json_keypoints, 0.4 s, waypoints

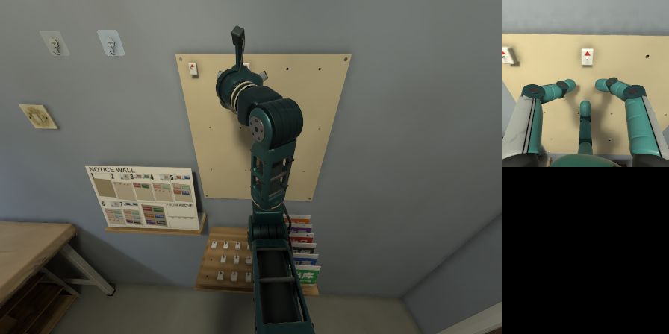R 52 574 667, 10 99 -8, 86 -12 -49, 37, tips 0 -27 152, 23 13 152, -23 13 152. Base. Head 86 33. Camera 36 88 734, 6 84 -54, 100 -7 0
{"arm": {"points": [40.6, 455.1, 676.2, 27.8, 577.7, 681.0, 76.8, 570.7, 653.2], "thumb": [0.0, -26.7, 152.0], "index": [23.1, 13.4, 152.3], "middle": [-23.2, 13.4, 151.9]}, "base": [0.0, 0.0, 0.000], "head": [1.501, 0.576]}

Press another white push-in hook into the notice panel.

{"arm": {"points": [14.2, 482.5, 578.5, -2.6, 599.1, 541.9, 45.8, 583.7, 515.4], "thumb": [0.0, -26.5, 152.2], "index": [23.7, 13.0, 152.4], "middle": [-23.3, 13.7, 152.0]}}
